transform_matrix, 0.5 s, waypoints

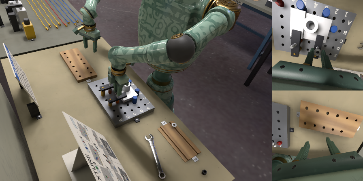R 304 -323 998, 1 0 -100, 26 -97 0, 56. L 389 25 971, -1 1 -100, 18 98 1, 24. Base. Camera 871 563 1681, -54 -47 -69, -72 68 10
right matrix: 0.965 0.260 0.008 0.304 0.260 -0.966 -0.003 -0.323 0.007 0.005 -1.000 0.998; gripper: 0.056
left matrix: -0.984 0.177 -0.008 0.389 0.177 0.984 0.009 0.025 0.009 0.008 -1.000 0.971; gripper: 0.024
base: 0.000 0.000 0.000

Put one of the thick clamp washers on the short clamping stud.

left matrix: -0.984 0.178 -0.008 0.388 0.178 0.984 0.009 0.026 0.009 0.008 -1.000 0.964; gripper: 0.019
